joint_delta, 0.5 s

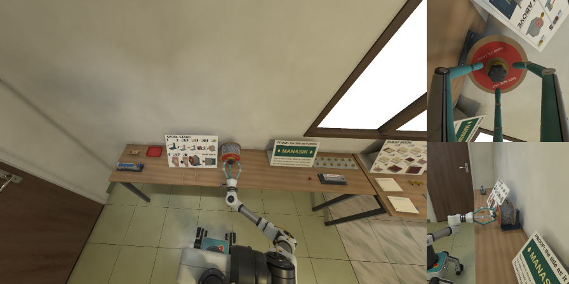R joints 20 30 -65 92 -71 -53 112, 641 -53 897, 100 9 0, 1 -6 100, 79, tips 0 -47 199, 40 23 199, -39 23 199. Torso joints 388. Base. Camera 66 4 1906, 60 9 -79, 14 -99 0

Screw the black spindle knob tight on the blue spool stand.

R455529490568484463482501i500500500m499500500 B500500500
